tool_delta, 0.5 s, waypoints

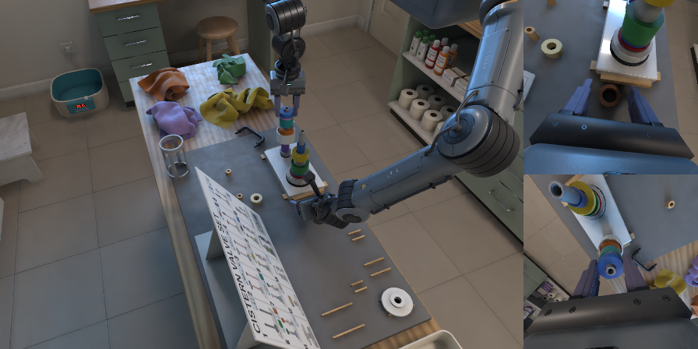R 55 708 918, 0 100 0, -100 0 -4, 41. L 103 877 709, -25 68 69, 94 0 34, 62. Base. Camera 1697, -2 73 68, 100 2 0

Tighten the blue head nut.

R500500500500500623490 L496500508500500500500 B500500500
